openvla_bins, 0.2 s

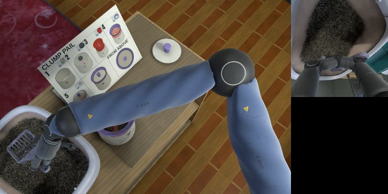R -378 219 991, -46 51 72, -10 78 -62, 0, tips 0 -2 164, 15 -26 119, -15 32 179. Base. Camera 1173, 0 -40 -92

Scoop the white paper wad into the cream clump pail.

127 118 120 110 149 129 0 128 128 128 128 128 128 128 128 128 128 128 128
